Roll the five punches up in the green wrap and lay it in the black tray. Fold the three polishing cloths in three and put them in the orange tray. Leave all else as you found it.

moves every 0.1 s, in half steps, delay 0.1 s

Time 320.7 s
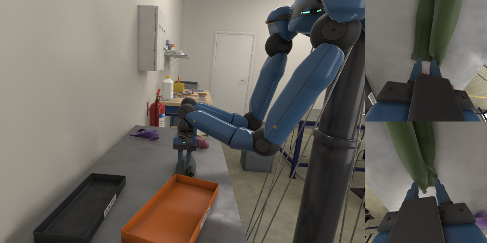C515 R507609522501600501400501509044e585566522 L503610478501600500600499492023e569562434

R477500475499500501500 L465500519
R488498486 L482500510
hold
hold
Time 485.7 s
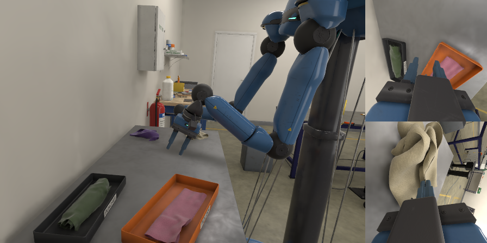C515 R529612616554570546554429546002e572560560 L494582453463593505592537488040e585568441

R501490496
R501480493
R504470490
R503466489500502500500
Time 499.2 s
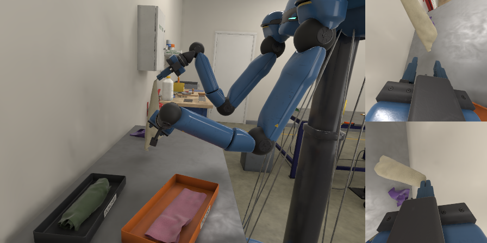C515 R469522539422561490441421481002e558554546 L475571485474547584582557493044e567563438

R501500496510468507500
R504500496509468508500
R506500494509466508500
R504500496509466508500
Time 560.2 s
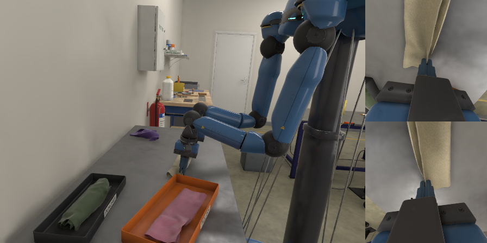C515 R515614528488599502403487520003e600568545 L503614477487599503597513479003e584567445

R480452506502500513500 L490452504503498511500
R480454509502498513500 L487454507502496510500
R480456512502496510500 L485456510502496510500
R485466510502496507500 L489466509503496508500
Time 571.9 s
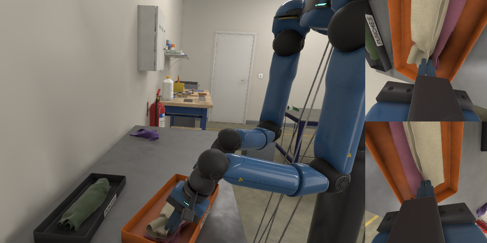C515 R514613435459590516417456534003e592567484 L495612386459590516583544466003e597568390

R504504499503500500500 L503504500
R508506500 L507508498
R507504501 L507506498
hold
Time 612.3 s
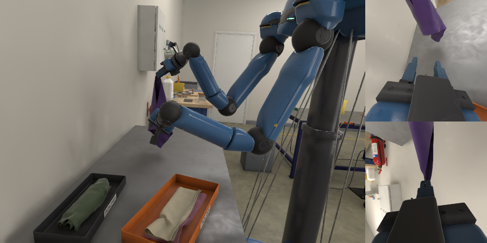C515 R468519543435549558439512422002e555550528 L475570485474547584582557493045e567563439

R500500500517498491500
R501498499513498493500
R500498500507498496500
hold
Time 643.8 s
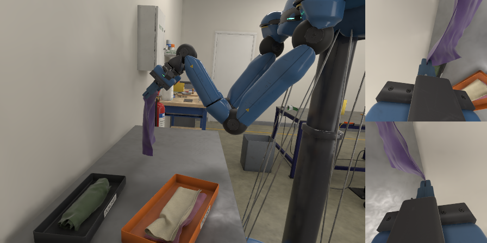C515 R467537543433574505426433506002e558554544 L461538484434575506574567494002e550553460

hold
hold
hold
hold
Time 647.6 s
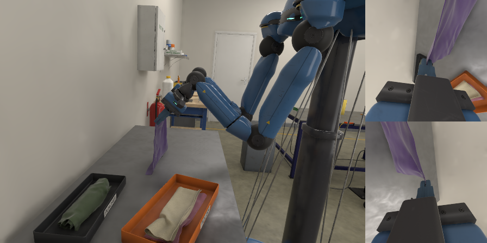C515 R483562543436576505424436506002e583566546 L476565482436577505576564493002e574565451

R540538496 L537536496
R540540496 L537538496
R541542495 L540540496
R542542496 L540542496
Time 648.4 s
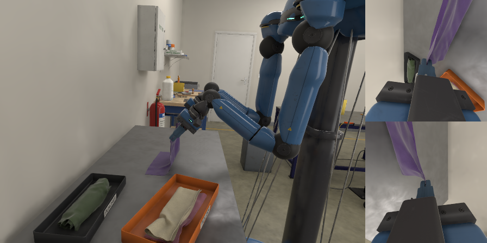C515 R500579541436577505424436506002e609568548 L492582481436577505576564493002e594568442

R537534496 L534534497
R535534498 L535534498
R535534498 L535534498
R537534496 L534532497
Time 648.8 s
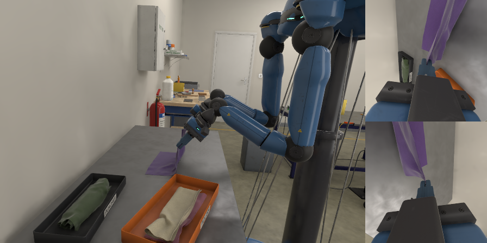C515 R507586541436577505424436506002e618568550 L499589480436577505576564493002e601568438

R537532496 L534532497
R535532498 L535532498
R535532498 L535530498
R540532496 L538530498
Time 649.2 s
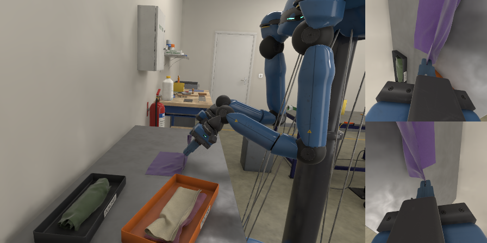C515 R515593540436576505424436506002e628566552 L507596479436577505576564493002e608568433

R544534498500500497500 L542532496
R547534498 L545534496500500497500
R548534496500500497500 L548534496
R545534496499500496500 L545530496499500496500
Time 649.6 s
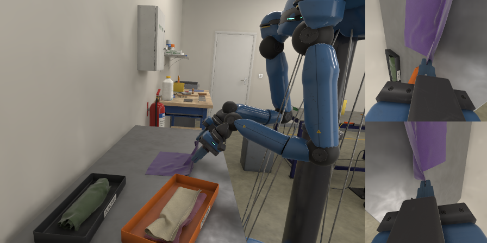C515 R526602539437577505423437506002e640562557 L517604478437578505577563494002e616565425

R540530496 L540526496
R530522498500502497500 L530520498500502497500
R520514497500500497500 L518514498
R510506498 L508506500
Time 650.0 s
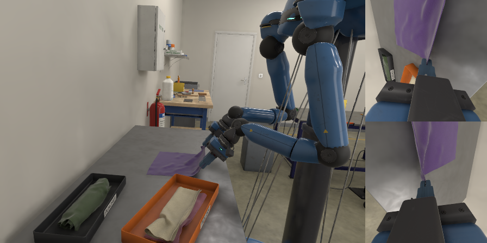C515 R532607539438579505422438507002e644559560 L524608478438579505578562493002e618564421

hold
hold
hold
R497494500500502497500 L497496500500500494500
R494486500500502492500 L494490500500500492500
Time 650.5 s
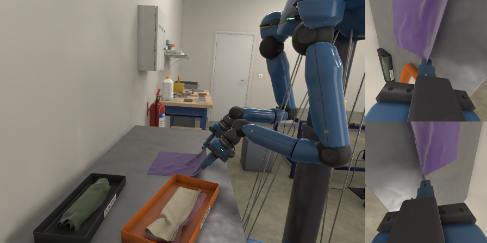C515 R533607539439579505421439507002e644559561 L524609478440580505579560493002e619564421

R489478500498500484500 L487484502500500486500
R484476499498500482500 L483482500498498482500
R483476500498500479500 L480484500498498479500
R483480500498500479500 L480486500498500479500
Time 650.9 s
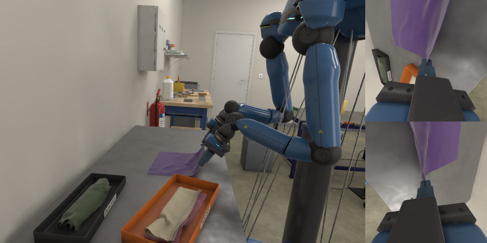C515 R531602538448585504415448507002e639562557 L522605478448585504585552493002e616565426

R480486500500500480500 L480488500498500479500
R479492499498500482500 L483492500498500482500
R477494500498500482500 L483494500498500482500
R476494502498500482500 L480494500498500482500
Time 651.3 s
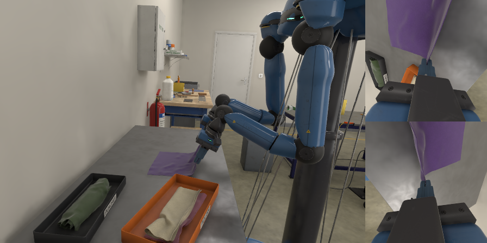C515 R526600539461592503408461508002e626566552 L518603478461592503592539492002e607568434

R472494501500500483500 L477496500498498482500
R470496502500502483500 L477498500498498482500
R472498501498500482500 L477498500500500483500
R472498501498500482500 L477498500500500483500
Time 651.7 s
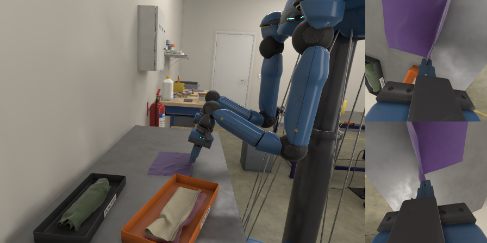C515 R519599539475597502404475508002e609568548 L512603478476597502597524493002e594568442

R470502502500500483500 L476500499497500483500
R470506502500500483500 L476504499497500483500
R469512501500500483500 L476510499500500483500
R469516501498500484500 L475514501500500483500
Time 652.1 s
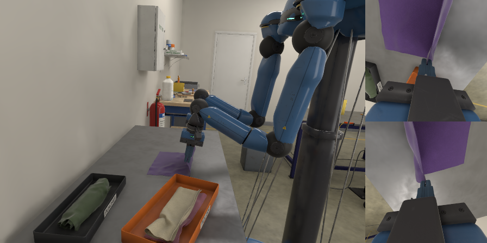C515 R513600539488599501401488509002e595568547 L507604478488599501599512492002e584567446

R469520501498500484500 L475516501498500484500
R470522502498500484500 L475518501498500484500
R473522502498500484500 L477518500498500484500
R476520502498500484500 L480518500500500486500
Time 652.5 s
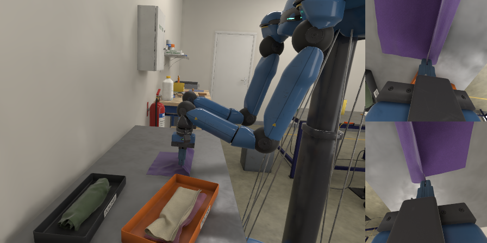C515 R506605540500600500400500509002e583566546 L501608478501600500600499492002e574565450

R477522500500500486500 L483518500500500489500
R480524500500500486500 L486520500500500489500
R482526502500500486500 L487520499498500487500
R482528502498500487500 L487522499498500487500
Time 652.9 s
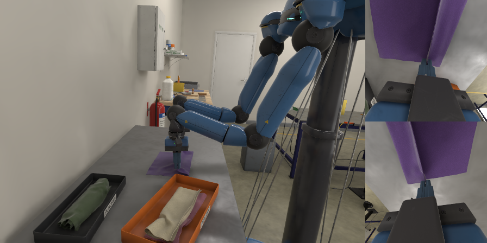C515 R501611540511599499401511509002e574563546 L498612478510599499599490492002e566562452

R483528500498500487500 L489522500500500489500
R487526499500500489500 L492520500500500492500
R490518499500500492500 L494514500500500494500
R494512500499500496500 L497508500
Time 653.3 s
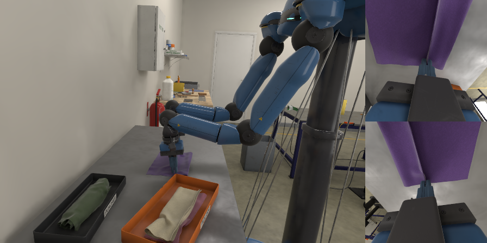C515 R498616540520598499402520509002e567559546 L496617478517599499598483492002e561560453

hold
L500500500
hold
hold
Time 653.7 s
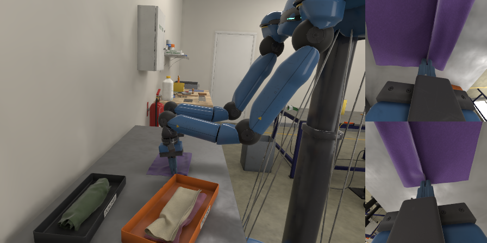C515 R498617540520598498402520508002e566559546 L495617478517599499598483492002e561560453

hold
hold
R500500500501500499514 L501500499499500499514
hold
R499498499 L500498500501500499500
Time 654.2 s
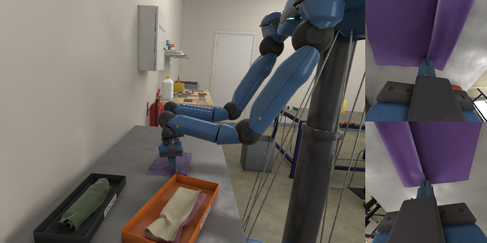C515 R498617540521598498403521508002e566559546 L495617478517598498598483492002e561560453

hold
hold
hold
R499500499 L496498501499502501500
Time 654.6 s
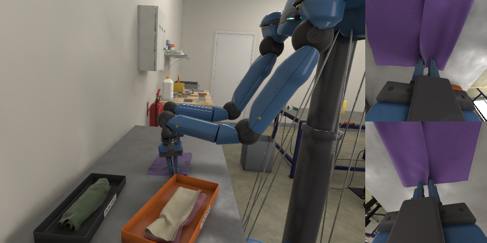C515 R498617540521598499403521509016e565559546 L495617478518598499598482492016e560560453

R496500499500500503500 L493498502500502503500
R492498500500500506500 L487498502500500506500
R492498500500500508500 L483500500502500507500
R489498500502500510500 L480500503502500507500
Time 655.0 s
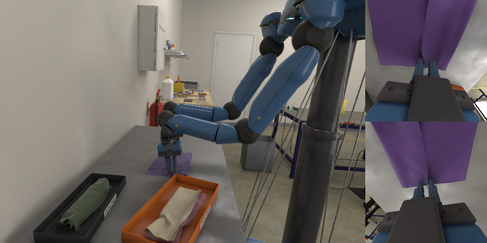C515 R496617540518598499402518509016e565559545 L493617478515599499599485492016e560560453

R487498499502500510512 L479498502500500508512
R484494499500500508500 L479492502500500508500
R483488498500500508500 L480486500500500506500
R480482498500500508500 L477482500500500506500
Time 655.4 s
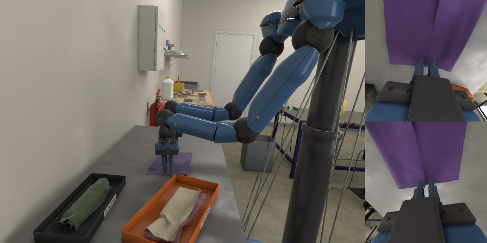C515 R493615539510599499401510509023e566559545 L488616479509600499599491491026e558559454

R479480496500500508500 L476480502500500506500
R477482495500500508500 L475480501502500507500
R476486493502500507508 L475486501500500506508
R473494493500500506500 L470494502500500506500
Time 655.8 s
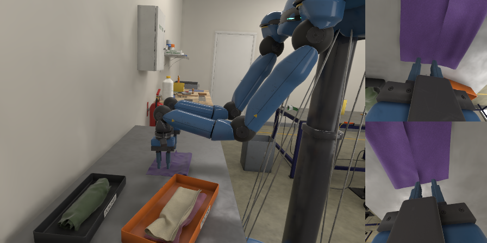C515 R488612539505600500401505509035e565559545 L483612479505600500599495491035e556558454

R472502495500502506500 L466500503500502506500
R470506496 L465506502501502504500
R467508496501504504500 L463508504501504504500
R469508495500504506500 L463508504500504506500
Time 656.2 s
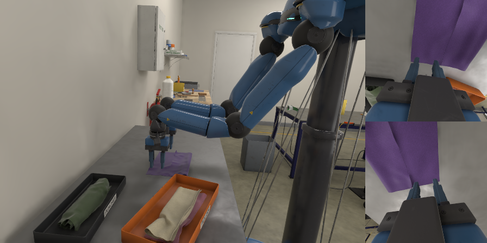C515 R482613537502600500401502510036e561557544 L476613480502600500599498490036e551555455

R472508495499504504500 L468508502499504504500
R480506498500504503500 L476506502500504503500
R487502499 L484504502
R494502500
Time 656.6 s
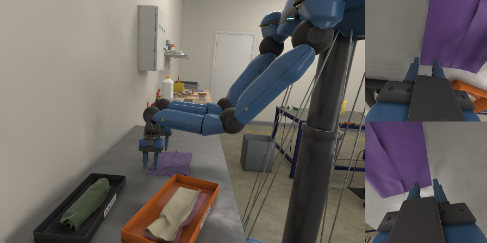C515 R476614537499600500401499513036e557554544 L469614480499600500599501487036e546551457

hold
R500498500
hold
hold
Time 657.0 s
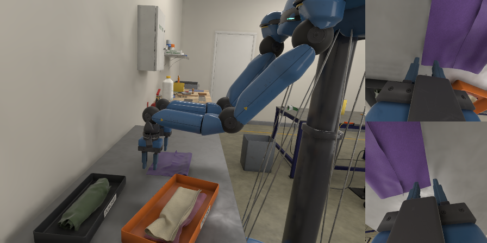C515 R476615537499600500401499513036e556553544 L469615480499600500599501487036e545551457

R500504500 L500504500
R500510500 L500510500
R500514500 L499514501
R500516500500500503500 L499516501500500503500
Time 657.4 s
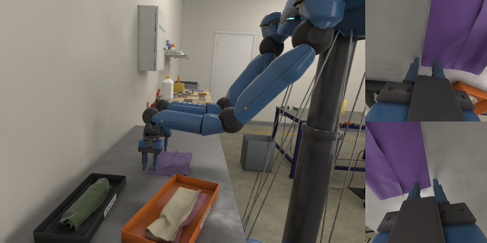C515 R476616537499600500401499513036e556553544 L469616480499600500599501487036e545551457

R500516500 L500514500
R500512500 L500512500
hold
hold
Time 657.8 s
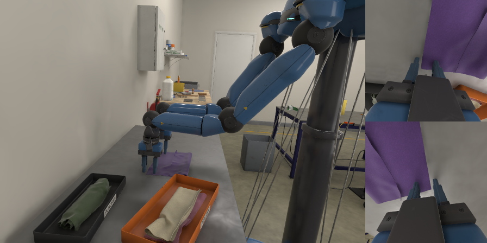C515 R476619537498600500401498513036e556553544 L468619481498600500599502487036e545551457

hold
R501502499 L501502499
R501504499 L500504500
R500506500 L500506500
R500506500 L500508500
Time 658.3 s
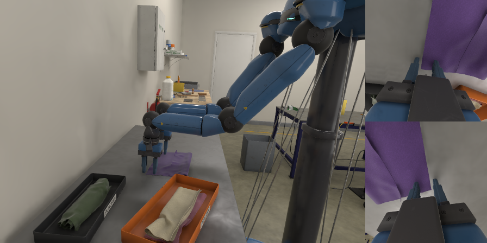C515 R476619537498600500401498513036e556553544 L468619481498600500599502487036e545550457

hold
R500508500
R501508501500500500497 L501508499500500500496
L503508500
R503508500500500500493 L504508499500500500493
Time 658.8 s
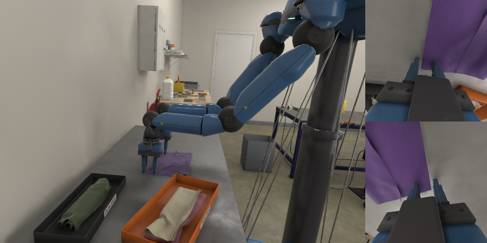C515 R476619537498600501401498513034e556553544 L468619481498600500599502487036e545550457

R504506499 L504508499
R504506499500500500495 L504508499500500500489
R504508501 L503508500
R503508500500500500497 L504508499501500501496
